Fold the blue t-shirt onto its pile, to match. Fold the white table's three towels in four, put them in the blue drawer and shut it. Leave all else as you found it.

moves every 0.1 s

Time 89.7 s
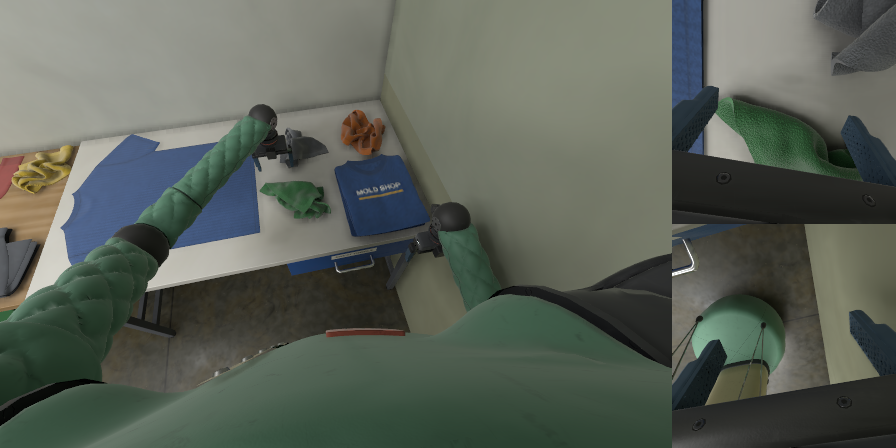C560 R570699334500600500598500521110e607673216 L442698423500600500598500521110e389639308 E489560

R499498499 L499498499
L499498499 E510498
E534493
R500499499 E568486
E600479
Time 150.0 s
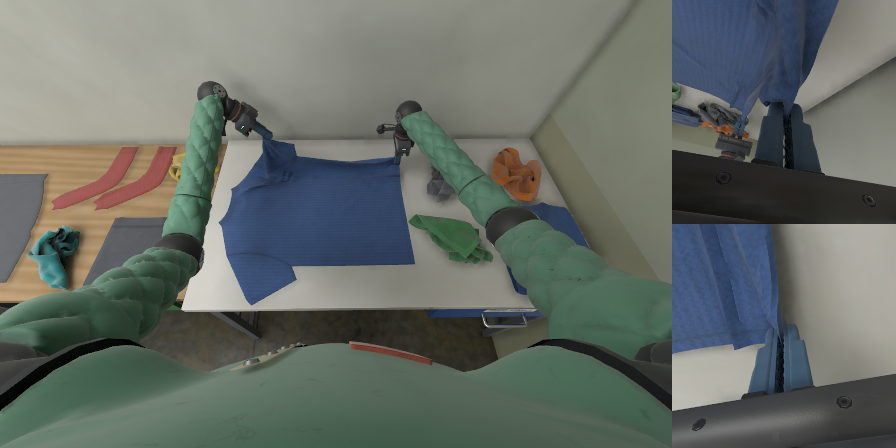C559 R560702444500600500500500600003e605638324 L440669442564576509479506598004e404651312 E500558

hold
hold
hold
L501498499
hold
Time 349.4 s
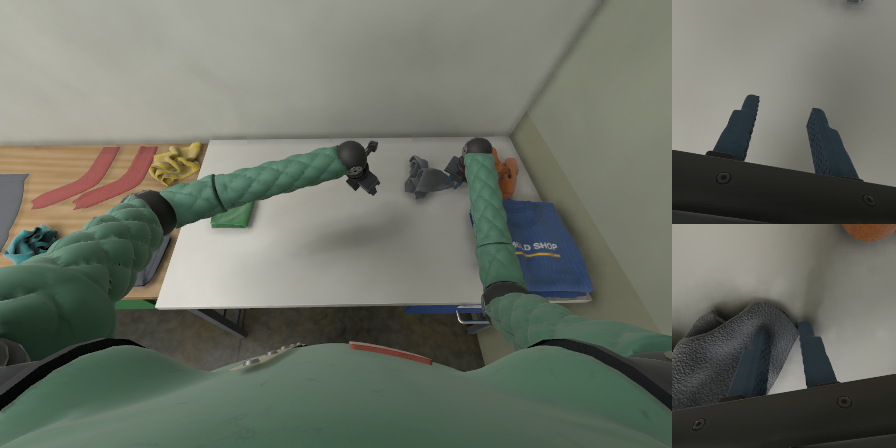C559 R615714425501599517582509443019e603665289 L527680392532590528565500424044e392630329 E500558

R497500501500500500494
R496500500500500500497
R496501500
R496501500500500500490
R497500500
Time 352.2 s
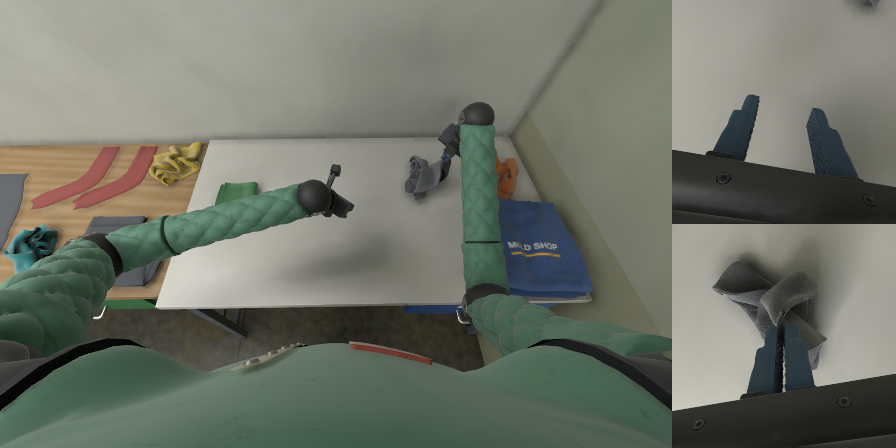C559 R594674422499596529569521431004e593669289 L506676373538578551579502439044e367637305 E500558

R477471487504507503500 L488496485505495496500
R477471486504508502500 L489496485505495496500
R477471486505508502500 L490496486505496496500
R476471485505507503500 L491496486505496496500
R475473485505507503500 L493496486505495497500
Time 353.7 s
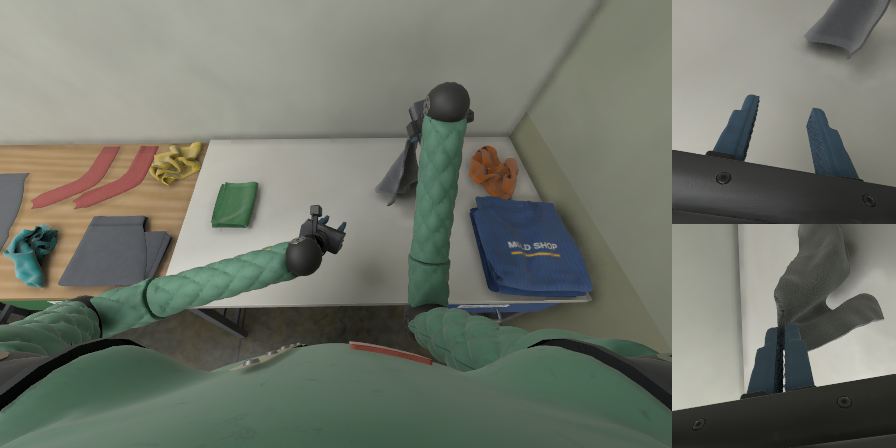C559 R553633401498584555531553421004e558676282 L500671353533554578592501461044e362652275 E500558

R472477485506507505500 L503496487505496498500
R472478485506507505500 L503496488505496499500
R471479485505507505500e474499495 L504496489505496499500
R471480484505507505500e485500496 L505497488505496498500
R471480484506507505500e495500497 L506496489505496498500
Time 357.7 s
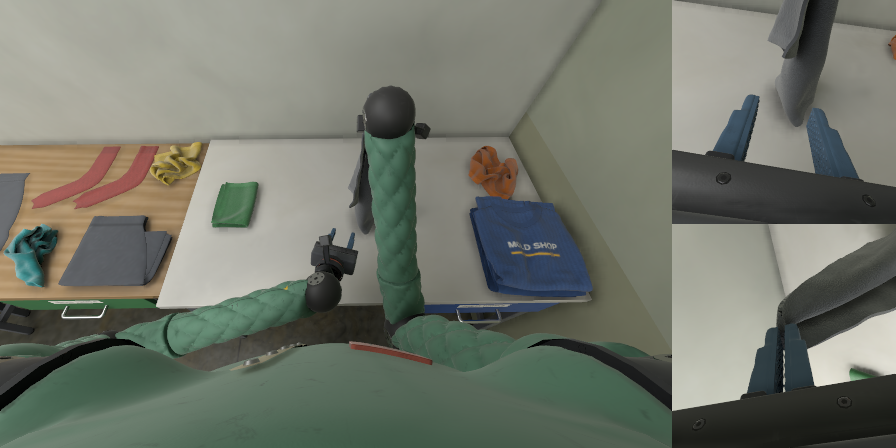C559 R522614386500571570501570429004e545677278 L505668343523538590597500475044e374664259 E500558

hold
hold
hold
hold
hold
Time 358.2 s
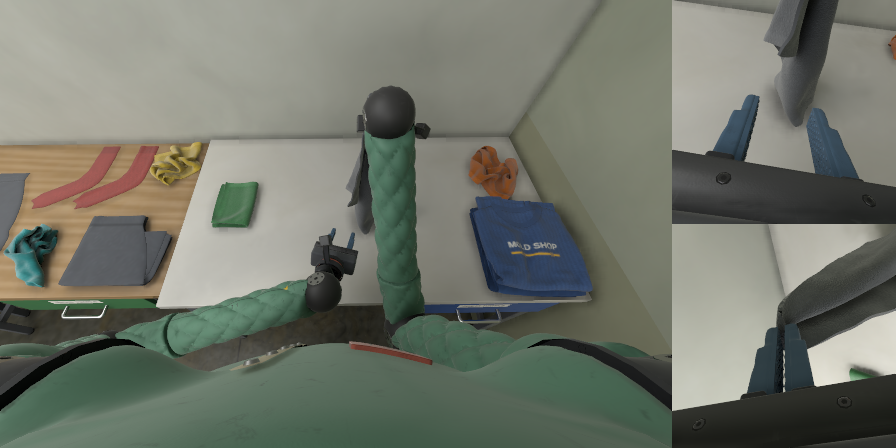C559 R522614386500571570501570429004e545677278 L505668343523538590597500475044e374664259 E500558

hold
hold
hold
hold
hold
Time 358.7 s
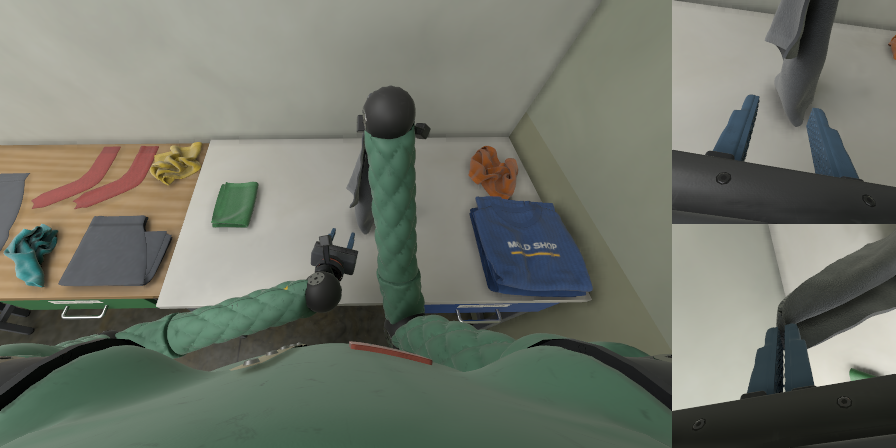C559 R522614386500571570501570429004e545677278 L505668343523538590597500475044e374664259 E500558

hold
hold
hold
hold
hold
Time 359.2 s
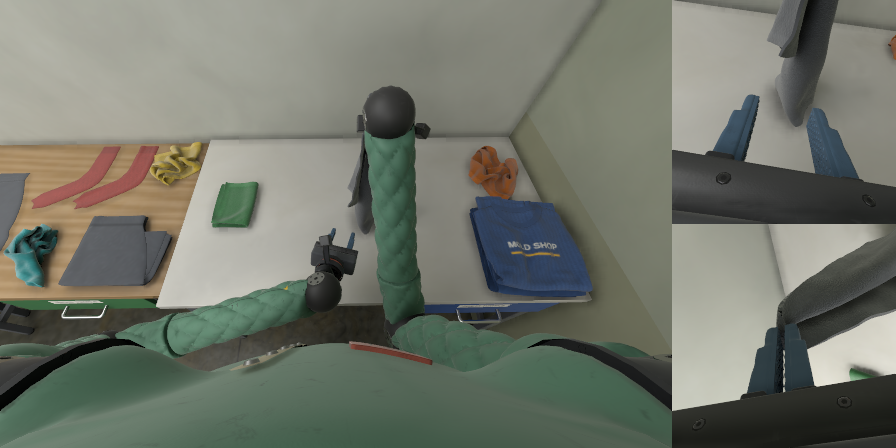C559 R522614386500571570501570429004e545677278 L505668343523538590597500475044e374664259 E500558

hold
hold
hold
hold
hold
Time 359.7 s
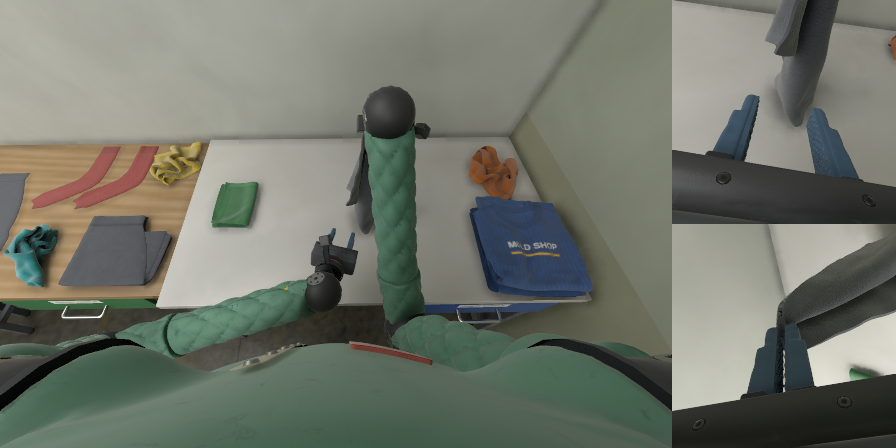C559 R522614386500571570501570429004e545677278 L505668343523538590597500475044e374664259 E500558

hold
hold
hold
hold
hold
hold
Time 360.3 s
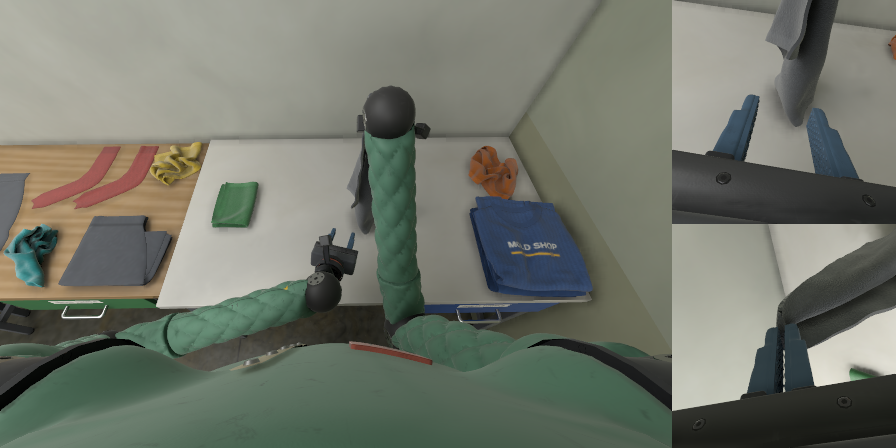C559 R522614386500571570501570429004e545677278 L505668343523538590597500475044e374664259 E500558

L501499503500502500500
L502498508500503500497e494493514
L503497515500505500500e492490521
L504496519500507500500e491488523
L505496521500508500500e490486524
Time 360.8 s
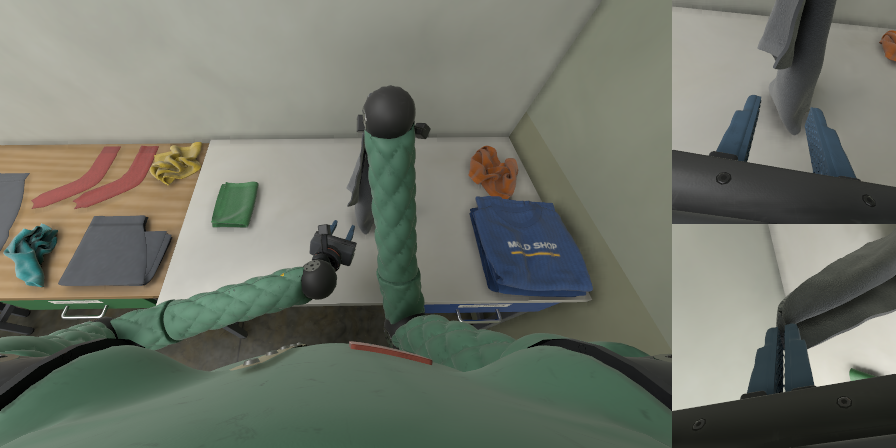C559 R522613386500571570501570429004e545677278 L506668350531538587594500467041e371661266 E500558

L506497520500509500496
L507498520500509500500
L507498520500509501500
L508498519500508500500
L508499520500507500497e496487524
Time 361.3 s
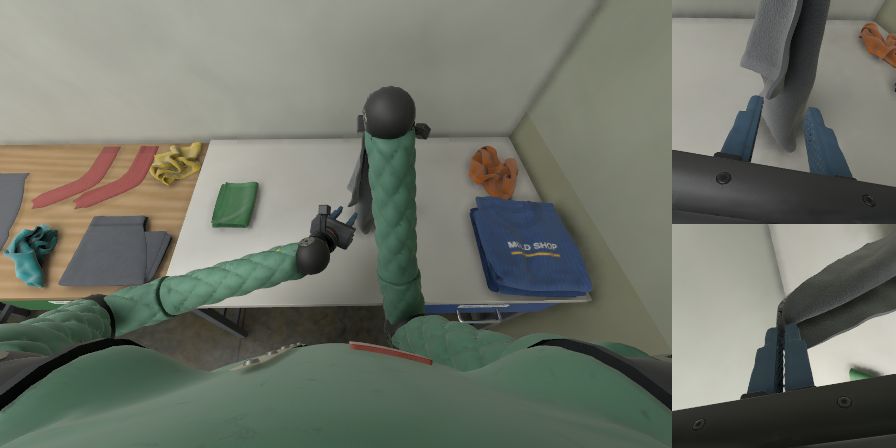C559 R522614385500571570501570429004e545677278 L510667361543538582588500453034e367654277 E500558

L509501519500505500500e501491522
L509504518e507497517
L511507517e511502513
L512507515e513503512
L510507511e511502510
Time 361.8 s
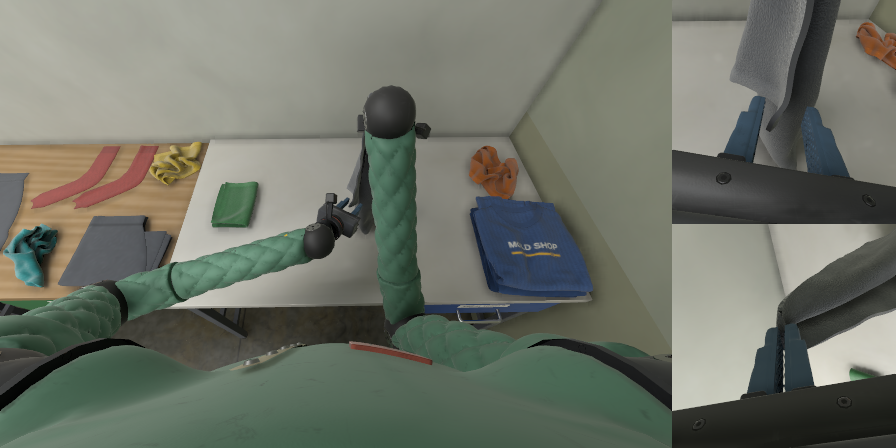C559 R522613385500571570501570429004e545677278 L514670371546538580587500450034e370653284 E500558

L507506507
L504502503
hold
L501499499
hold
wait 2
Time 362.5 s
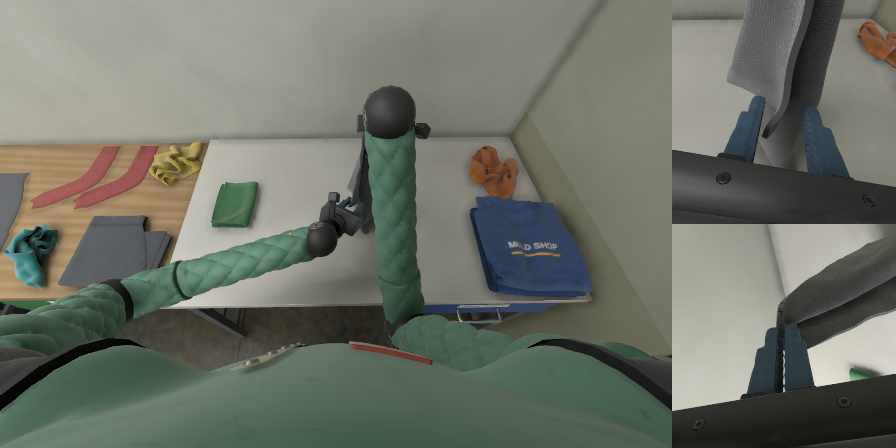C559 R522613385500571570501570429004e545677278 L516672372546538580587500450034e372654286 E500558

L501499499501500500486
hold
hold
hold
L501499499500500500488
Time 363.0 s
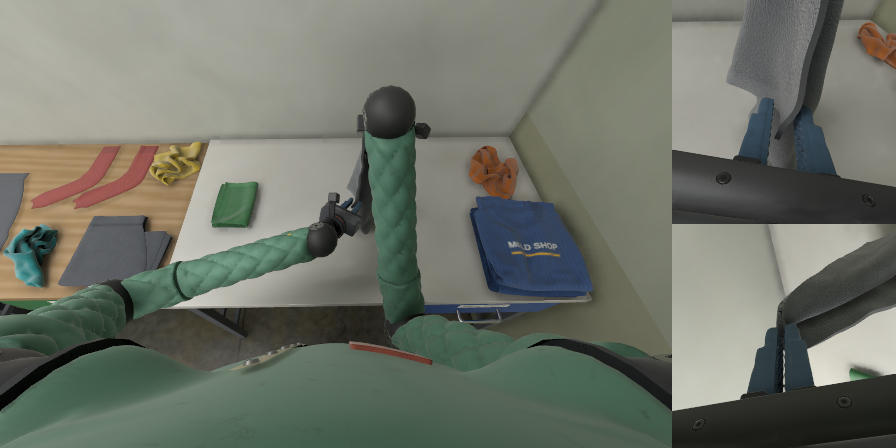C559 R522613385500571570501570429004e545677278 L515672372546537581587500450010e372654285 E500558

hold
hold
hold
L501498498500500501495
hold
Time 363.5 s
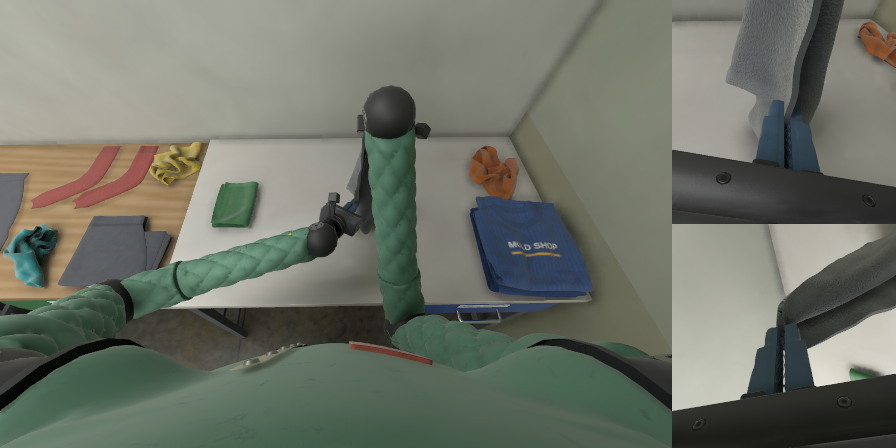C559 R522613385500571570501570429004e545677278 L515672372546537581587501450003e372654285 E500558

L501499499500500500500
hold
hold
hold
hold
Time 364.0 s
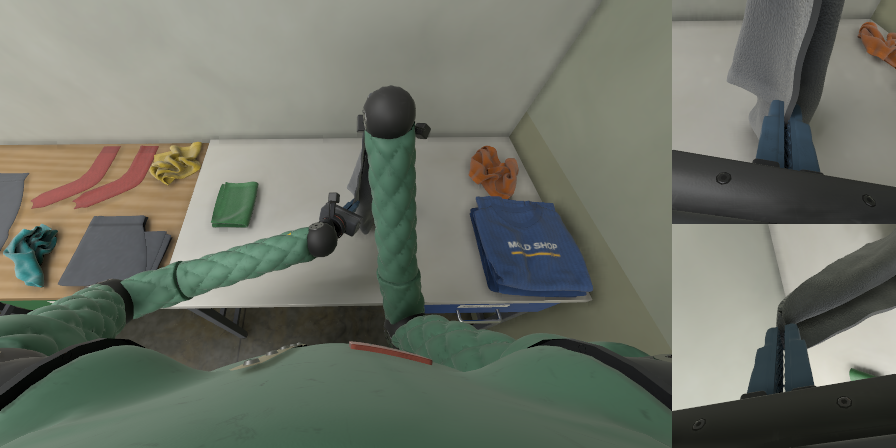C559 R522613385500571570501570429004e545677278 L515672372546537581587500451003e372654285 E500558

hold
hold
R501496502501499501500 L495495502500501503500
R500494506500498502500 L487491506500502506500
R500492510500497504500 L478485512500503509500
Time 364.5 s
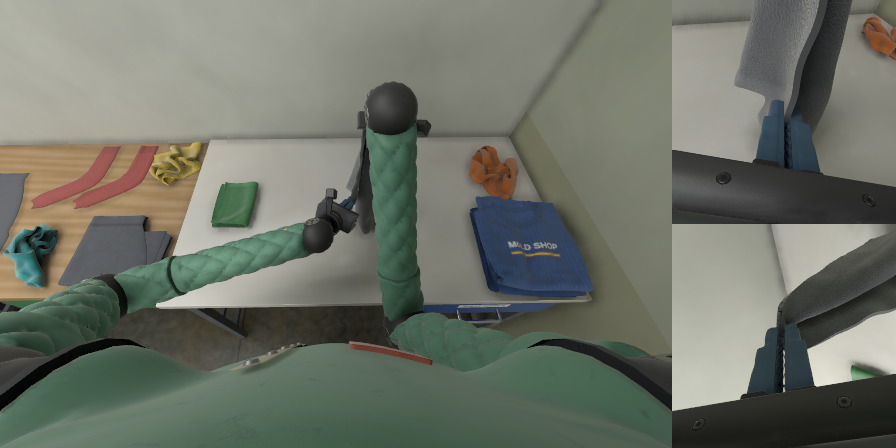C559 R521612387497571570501570429004e544676279 L512670374545540580586505449003e370651288 E500558

R500492513499497505500 L472482516499504512500e473461529
R499491514499496505500 L470479518499505514500e471455532
R499490514500496505500 L471479517500506514500e473455529
R499491513500496505500 L471478517500506514500
R499492513499496505500 L472477517500505514500
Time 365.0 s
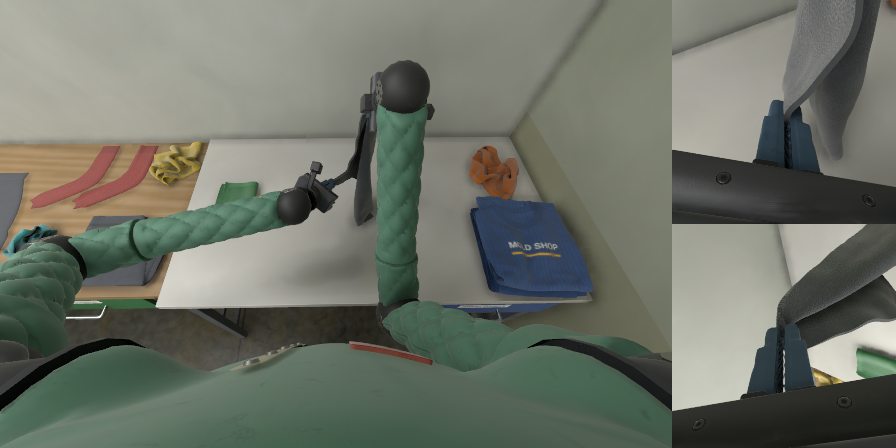C559 R521608395486571569500569428004e541673286 L496659383542551575577524441003e356630300 E500558

R498492512499495505500 L472476517499505514500
R498494512500496505500e497492514 L473477516499505514500
R497494513500496505500e497492514 L473475518500505514500
R497494513500496504500 L474476517500505513500
R495495513500495505500 L474474518499505514500
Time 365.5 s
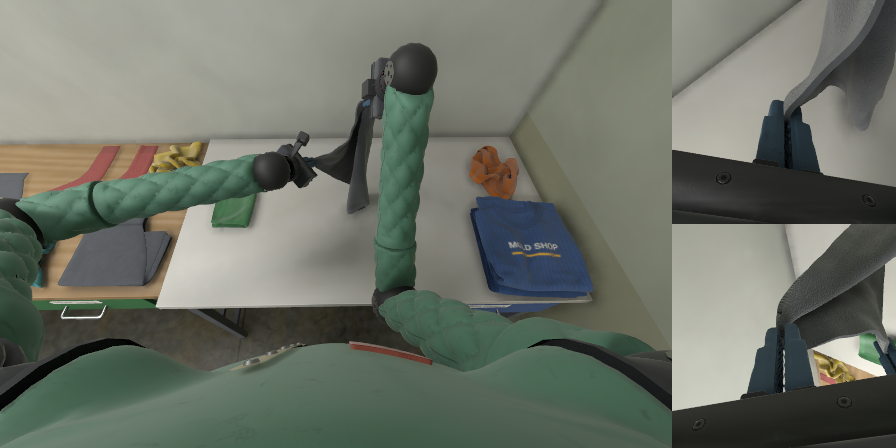C559 R518606402475571566500568427004e538669292 L481648393534561571564540435003e346609308 E500558

R495495513499496505500e507493515 L474474518499505514500e488459514
R495495513499496505500e518493518 L475473518500505514500e490460513
R496496513500496505500e513494515 L476474518500505514500
R494496512500496505500 L477473518499505514500
R492496512499495505500 L476472518499505514500
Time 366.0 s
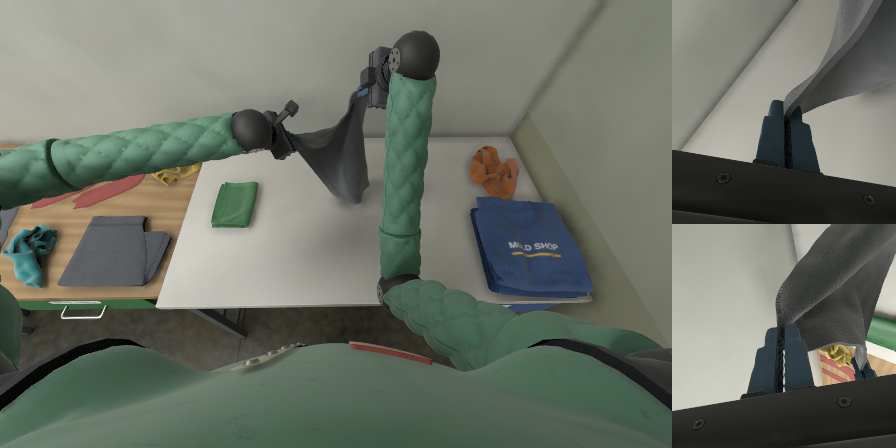C559 R514604409464569563500567426004e541666298 L467634402524569568546553429003e340590313 E500558

R491497512499495505500 L475471518500505514500
R492498513500496505500e507494512 L476471519500505514500
R491498513500496505500e518494514 L478471519500506514500
R492498513499495505500e512493513 L480471519499505514500
R491498513499495506500e499492511 L480470519499505514500
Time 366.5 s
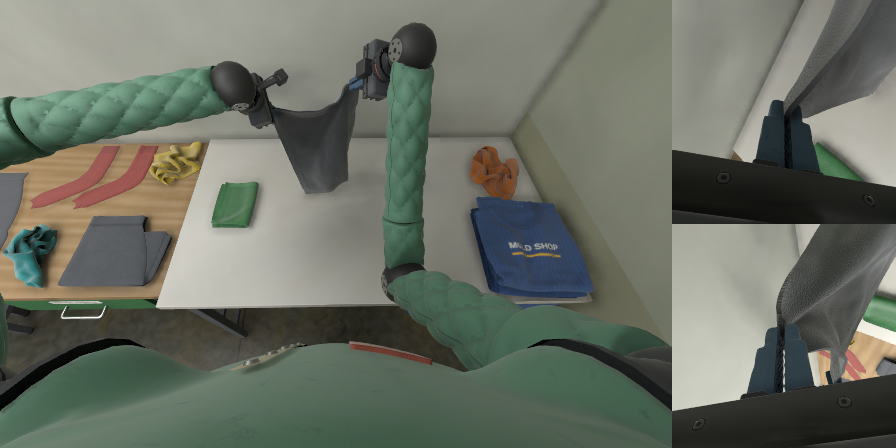C559 R509604417452566558500566425004e545664303 L455620413513575565525561425003e338574315 E500558

R489498512500496505500 L480470519500505515500
R487499512500496505500 L479469519500506515500
R486498512499496505500 L481470518500505514500
R489499510499496504500e498493510 L484474516500504512500
R493499506500497503500e507495509 L490481511500503509500
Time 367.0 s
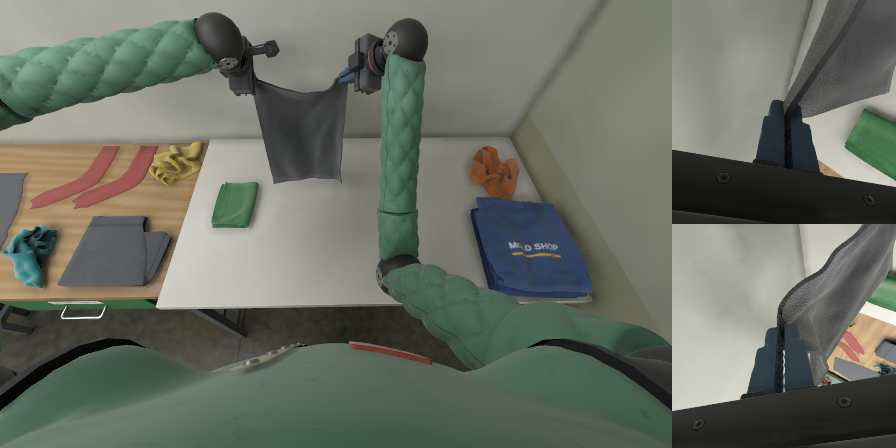C559 R503605423443563553501565424004e541661307 L445607423501577564503564423003e339563318 E500558

R498499503e507497506 L497488505
Re502498505 L501494500
hold
hold
hold
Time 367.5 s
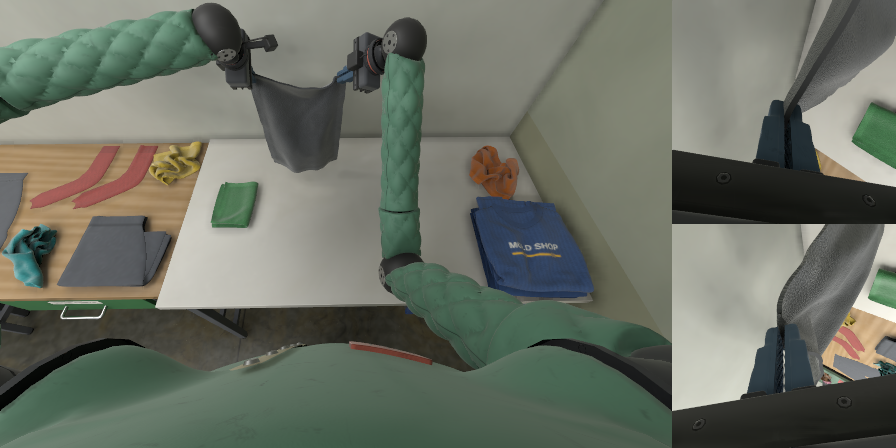C559 R502604424442562553501565424004e543660307 L444605423499577564501564423003e339561319 E500558

hold
L502498499500501501500
L502498499
hold
hold
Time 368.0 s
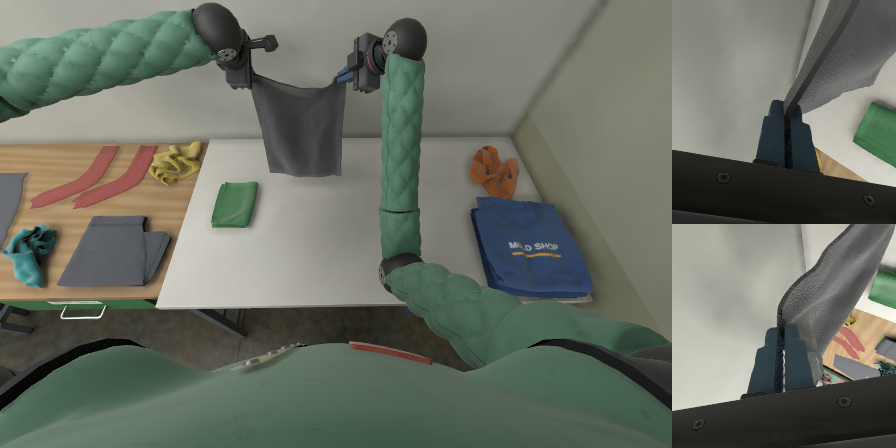C559 R502604424442562553501565424004e543660307 L444605424499577564500564423003e339561319 E500558

R501498498
hold
hold
hold
hold
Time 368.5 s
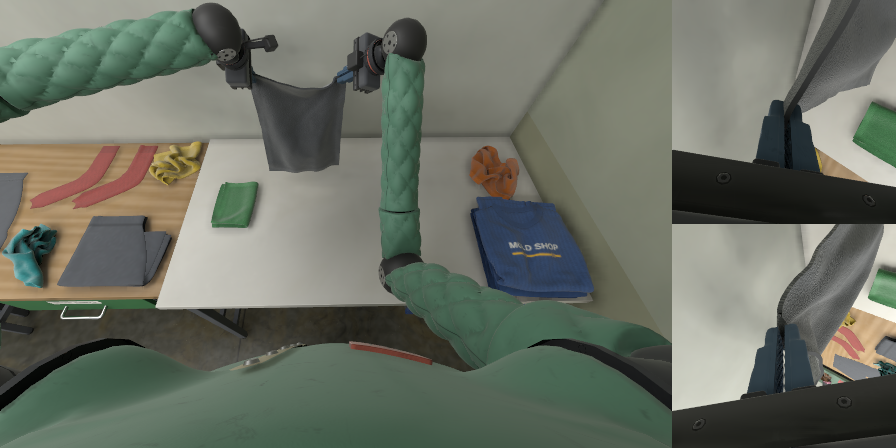C559 R502604424442562553501565424004e543660307 L444605424499577564500564423003e339561319 E500558

hold
hold
hold
hold
hold
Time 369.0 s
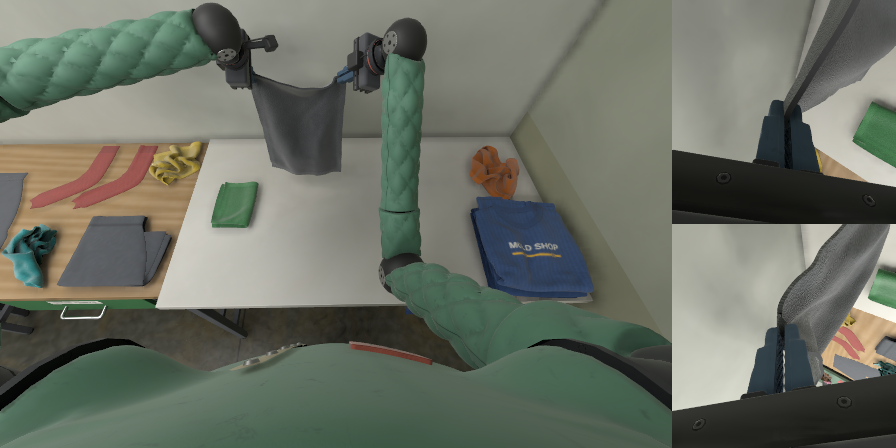C559 R502604424442562553501565424004e543660307 L444605424499577564500564423003e339561319 E500558

hold
hold
hold
hold
hold
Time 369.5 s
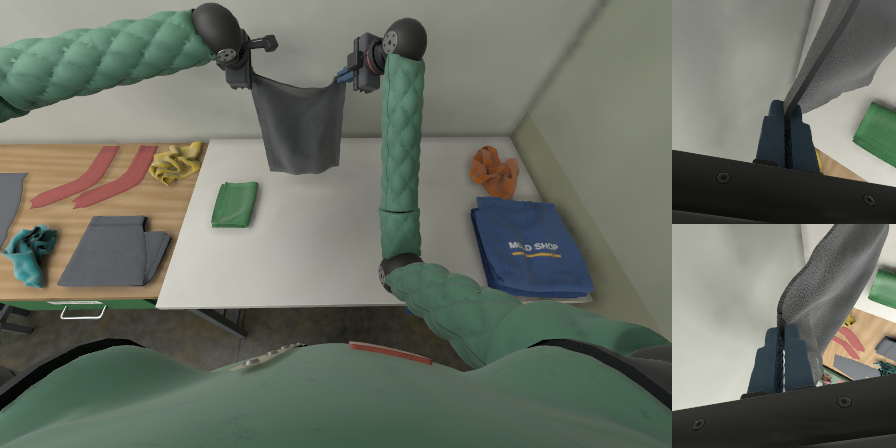C559 R502604424442562553501565424004e543660307 L444605424499577564500564423003e339561319 E500558

hold
hold
hold
hold
hold
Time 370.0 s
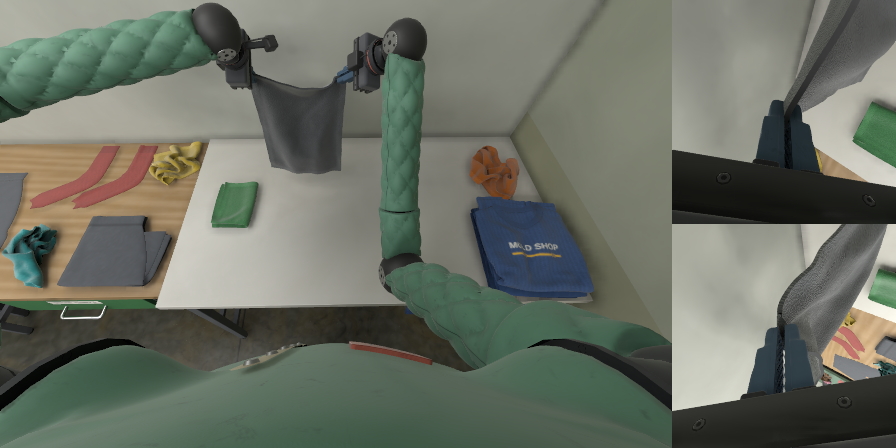C559 R502604424442562553501565424004e543660307 L444605424499577564500564423003e339561319 E500558

hold
hold
hold
hold
hold
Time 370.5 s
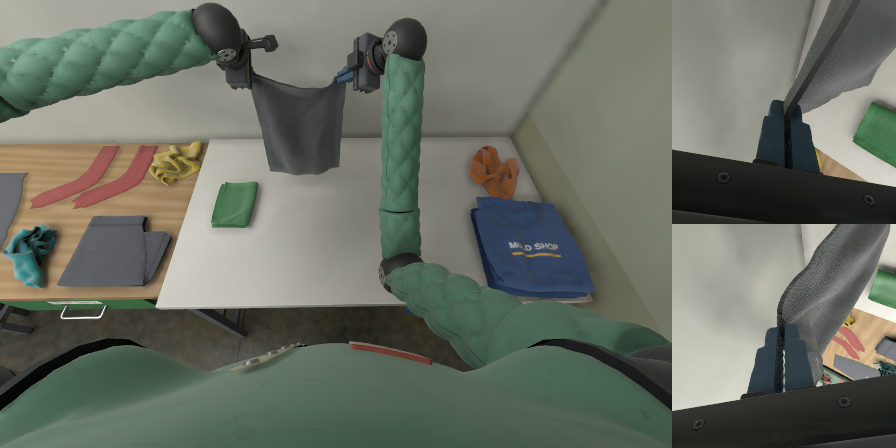C559 R502604424442562553501565424004e543660307 L444605424499577564500564423003e339561319 E500558

hold
hold
hold
hold
hold
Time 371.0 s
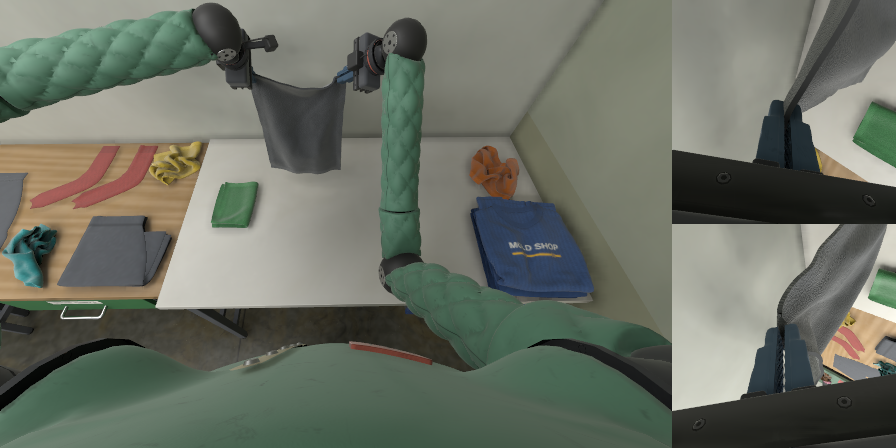C559 R502604424442562553501565424004e543660307 L444605424499577564500564423003e339561319 E500558

hold
hold
hold
hold
hold
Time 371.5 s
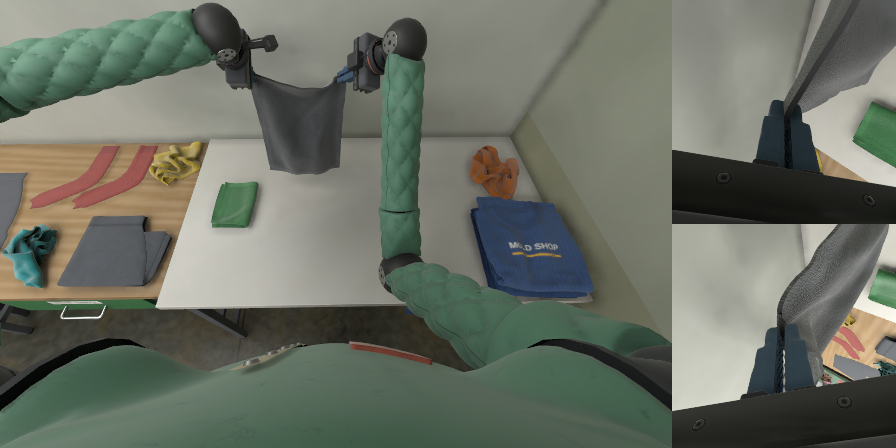C559 R502604424442562553501565424004e543660307 L444605424499577564500564423003e339561319 E500558

hold
hold
R503499507 L502499507
R506500516 L502500516e510500511
R509504526 L502503526
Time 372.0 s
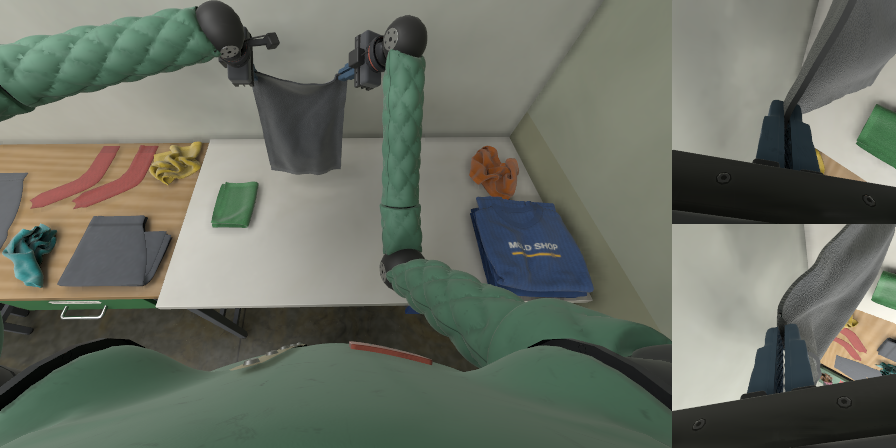C559 R503605429442562553501565424004e544659310 L444605429499577564500564423003e341561321 E500558

R510509531499500501500 L502507531
R510516529 L502517528
R508523518 L502523518
R505529501 L501529501
R502531485 L501531485e501516498
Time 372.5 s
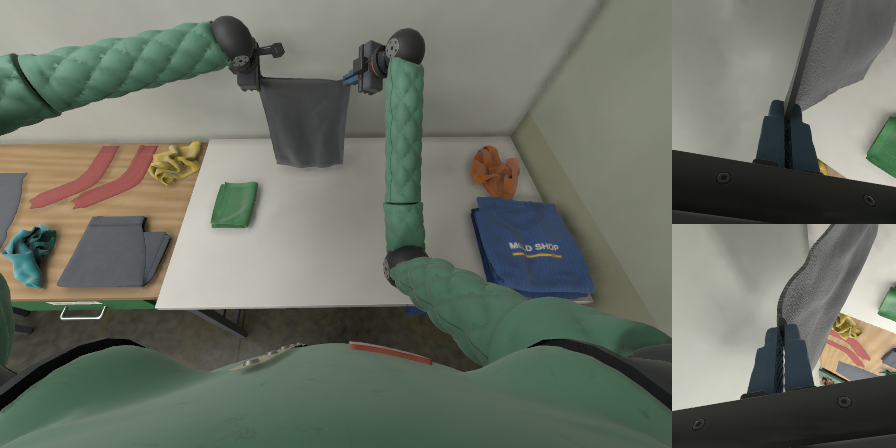C559 R506617437442562552500564423004e545659309 L444617437499577564500564423003e345565324 E500558

R501531476 L500530476e497515494
R501529473 L500529473e497514494
R502528471 L501528471
R502526470 L502526470
R502524468 L502523468
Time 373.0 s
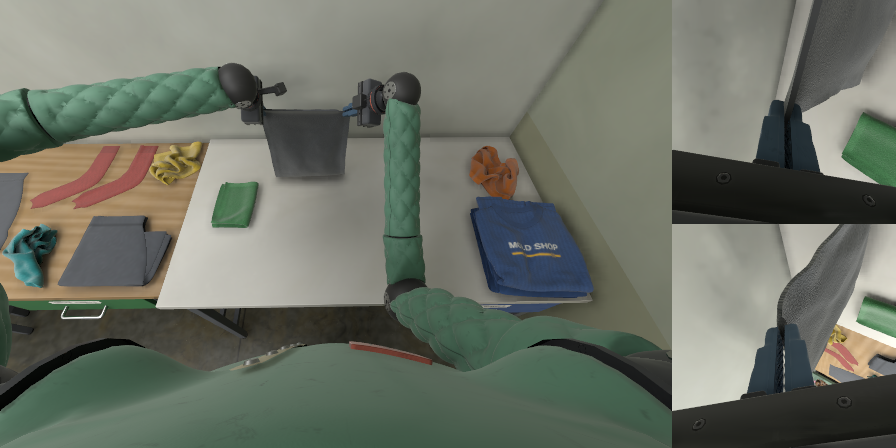C559 R506632424442562552500564424004e546669293 L444632423499577564500564423003e341572320 E500558

R501521466 L501521466
R501520464 L500520465
R501519465e505513469 L500520465
R501521466e505512469 L501521466
R501522468 L501521467
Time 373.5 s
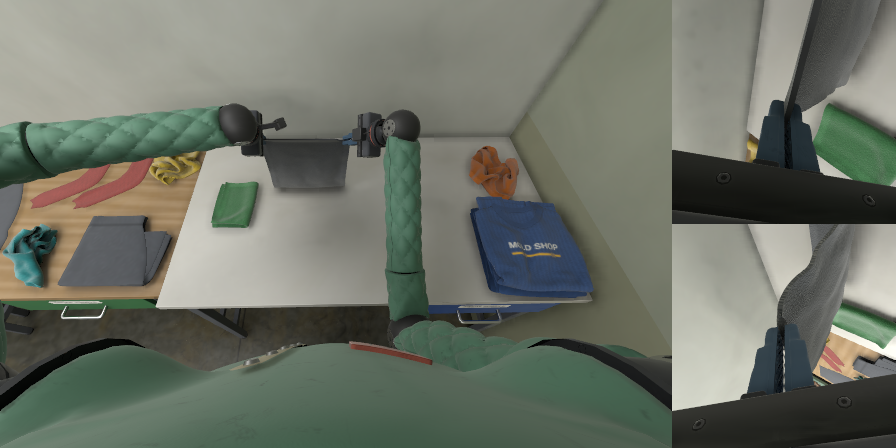C559 R506644406442562552500564424004e548678274 L444644406499577564500564423003e336578312 E500558

R501523468501500500500 L502522467501501500500e495511489
R501523467 L501522468e495510489
R501523466 L500523467501500501500e495511489
R501522467501500500500 L501523466501500501500e496513489
R501522468 L501522467501500500500e496513488
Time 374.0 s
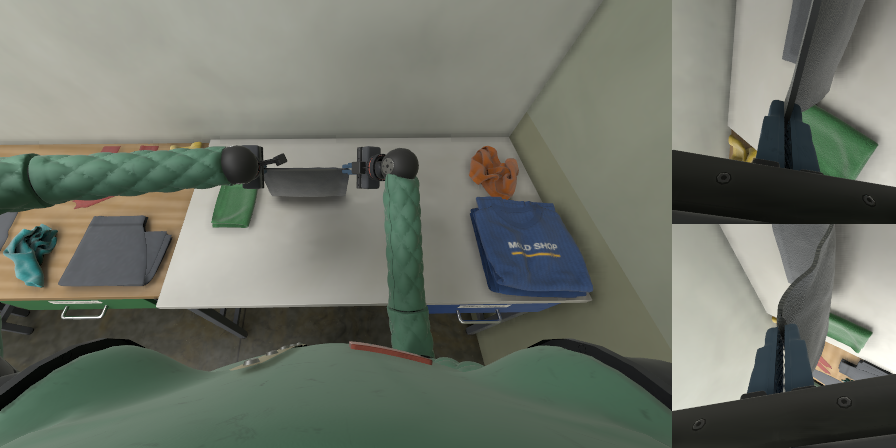C559 R506657390442561554500566425004e549683252 L445657389500575566500566425003e333584306 E500558

R501523468501500500500 L501522468501500500500e496513488
R501523468 L500523469e497513489
R502523468501500500500 L501524468502500501500e497514489
R502525468502500500500 L501524468
R501524469 L501524469502500500500
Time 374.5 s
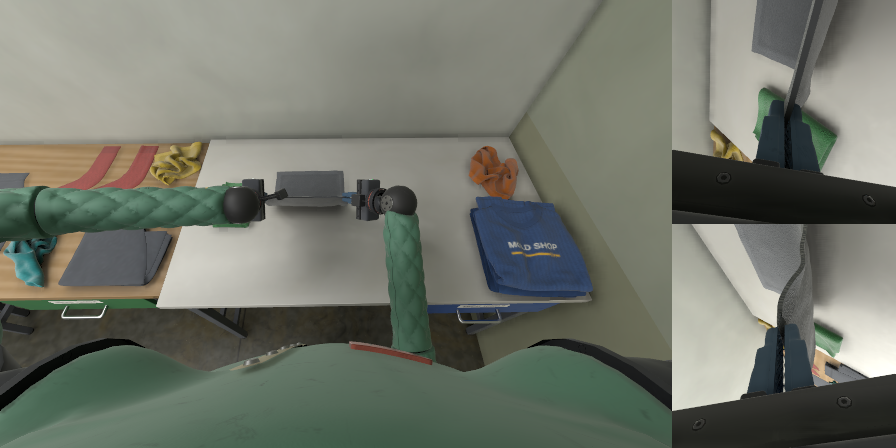C559 R507670373442560555500568426004e551685229 L445670373499574568500568426003e331591300 E500558

R501524469502500500500 L500524469502500500500
R501524470 L500524469
R501526469502500500500 L501525469502500500500
R501524469 L501524470e500513490
R501524468502500500500 L501524468502501501500e500513489
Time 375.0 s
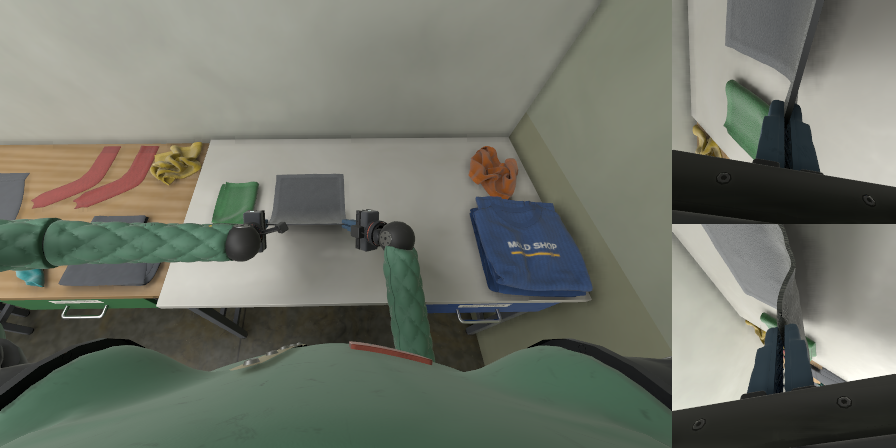C558 R507683358442559557500570428004e554683208 L444683358500572570501570428003e331600293 E500558

R501523468502500500500 L501522468503501501500e500514488
R502522467503500500500 L501522467503500500500e500515487
R501521467 L500521467503500500500e500514487
R501521467502500501500 L500520467e500513487
R501520468503500500500 L500520468502500500500e501514487
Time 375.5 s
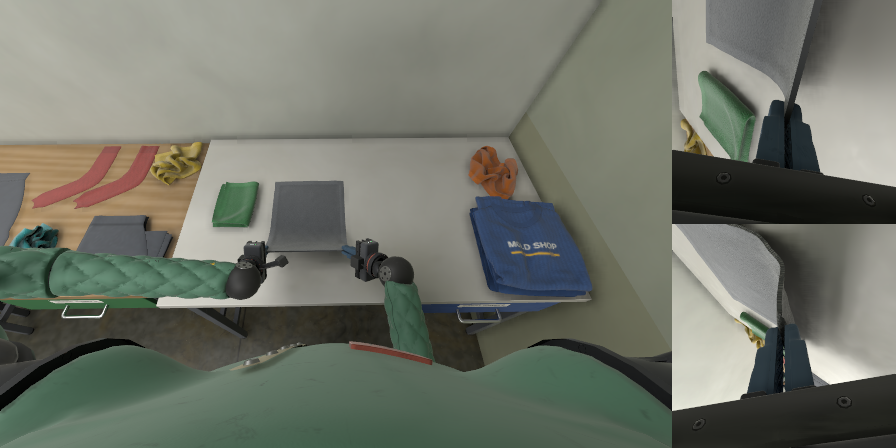C558 R507695342442556559500573431004e558677187 L444695341500569573500573431003e331607287 E500558

R502517473 L501516473502500500500e501512489
R501511480501500500500 L501511480502500501500e501508493
R501505489 L501505490
hold
hold
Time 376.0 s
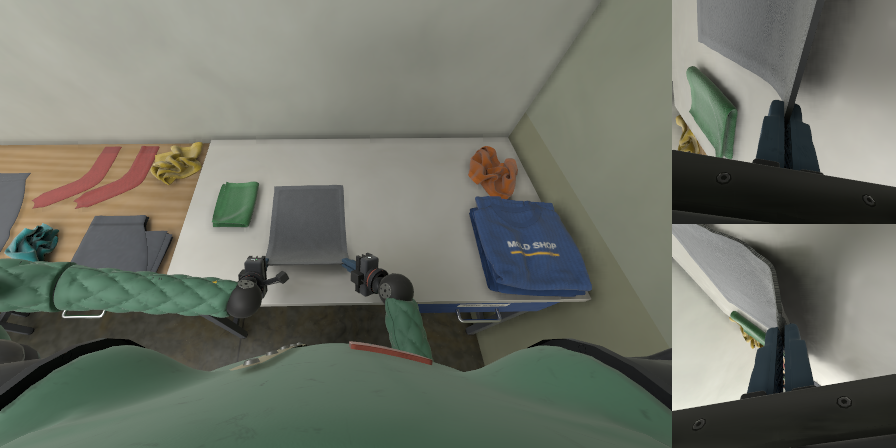C558 R507700335442555560500574433004e561673178 L445700335499567574500574433003e332612284 E500558

L500499499
R501499499
hold
L501498499
R501495503499500500500 L501494503499500500500
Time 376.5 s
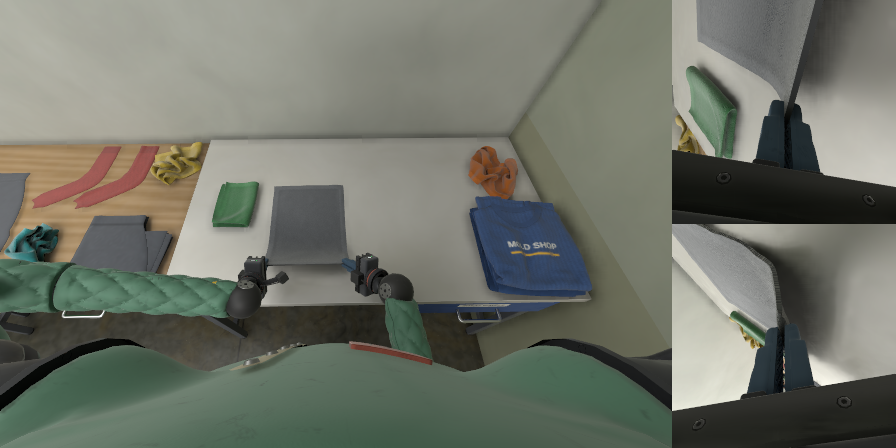C558 R507700335442555560500574432004e561673178 L444700335499567574500574433003e332612284 E500558

R501491508497500500500 L501490508497500500500
R500485516494500500500 L500485515494500500500
R500481522492500500500 L499481520491500500500
R500479524490500500500 L499478523490500500500
R500479524490500500500e497515548 L500478524490500500500
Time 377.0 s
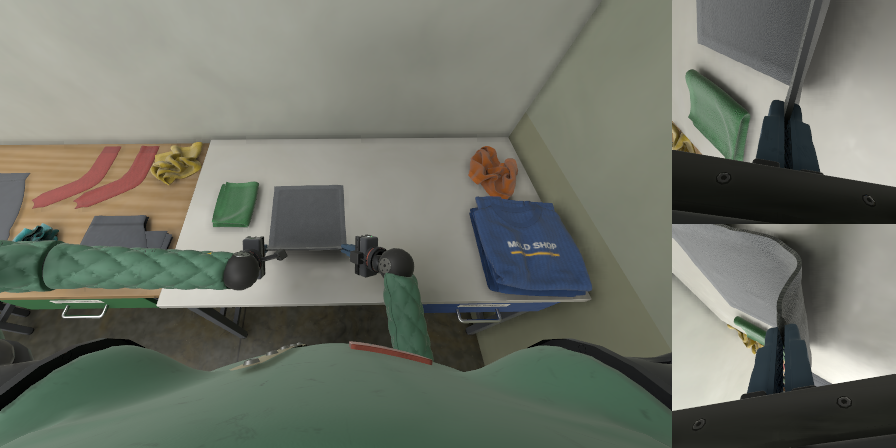C558 R506692345442563552500564423004e555678191 L444692344500577564500564423003e330605288 E500558

R500479524490500500500e515516553 L500478523490500500500
R501479525490500500500e513514555 L500478524490500500500e499477517
R501479525490500500500 L500478523489500500500e501477518
R500479523490500500500 L500479522489500500500e501479516
R499478523490500500500 L499479522489500500500e501481515
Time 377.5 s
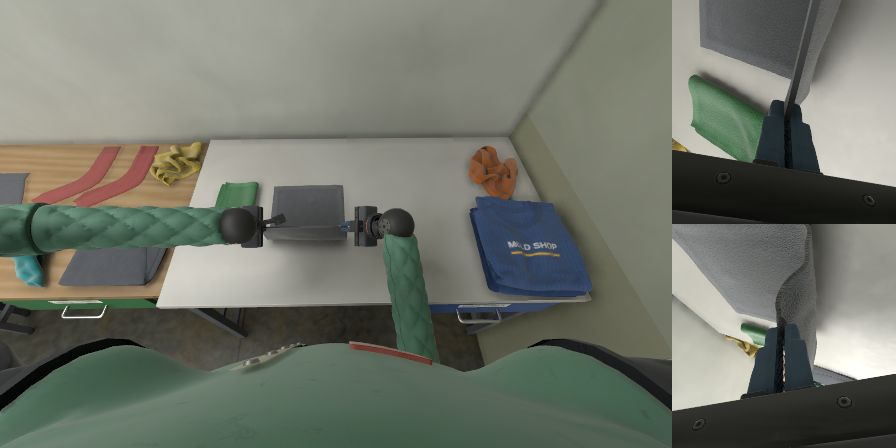C558 R505681358442571540500549413004e557684216 L443681356500587549501549413003e329594295 E500558

R499478523490500500500 L499479523490500500500e503482516
R500479525489499500500 L500479523490500500500
R501481525489499500500 L500480524489500500500
R501484527489500500500 L500483525488500501500
R500488528489500500500 L500487526488500501500
